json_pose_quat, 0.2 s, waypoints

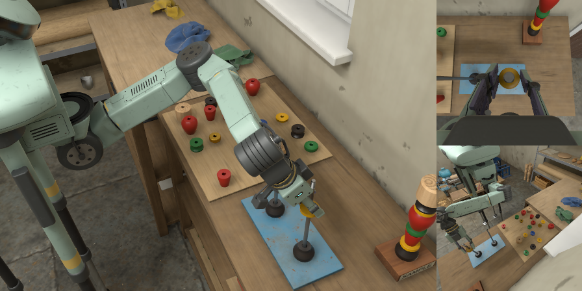R 633 -425 215, 52 -4 -85, -8 -100 0, 42. Base. Camera 217 -881 953, 30 67 -68, 89 -46 -6
{"arm": {"position": [0.633, -0.425, 0.215], "rotation": [0.011, 0.961, -0.041, 0.273], "gripper": 0.042}, "base": [0.000, 0.000, 0.000]}

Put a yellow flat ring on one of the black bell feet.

{"arm": {"position": [0.633, -0.425, 0.163], "rotation": [0.012, 0.962, -0.041, 0.271], "gripper": 0.033}}
